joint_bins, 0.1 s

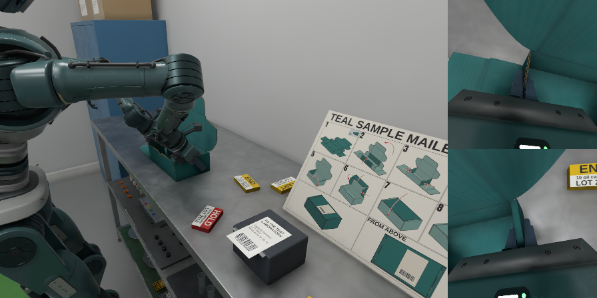R joints 92 25 -129 107 -146 57 -70, 497 -104 28, 60 3 -80, 4 -100 -1, 10. L joints 80 29 -117 109 24 -71 109, 491 105 29, 67 4 -74, 6 -100 1, 3. Torso joints 464. Base. Camera 78 -884 474, 51 76 -40, 83 -56 -1

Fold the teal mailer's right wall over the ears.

128 128 128 128 128 128 128 41 128 128 128 128 128 128 128 10 128 128 128 128
